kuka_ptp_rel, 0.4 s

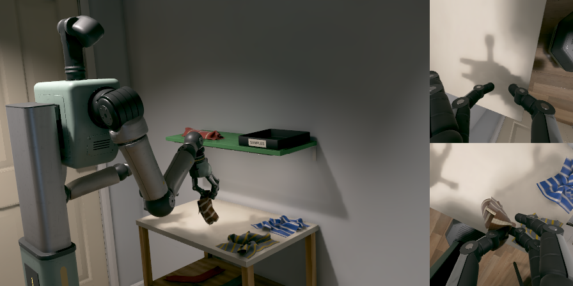R joints 16 0 -28 105 6 -110 75, 525 -66 170, 18 -1 -98, 59 -80 12, 0, tips 0 -1 142, 23 32 147, 0 15 148, -23 33 146. L joints -13 -1 0 116 -16 -81 16, 467 200 68, 37 -5 -93, -93 -1 -37, 25, tips 0 22 145, 23 -103 129, 0 -20 147, -23 -103 129. Torso joints 846. Base. Camera -614 -1416 701, 66 73 -18, 74 -67 -6

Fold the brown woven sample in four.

R: PTP_REL {A1 -2.80, A2 0.05, A3 0.92, A4 1.58, A5 -4.72, A6 2.38, A7 -10.83}
L: GRIP(24.2)
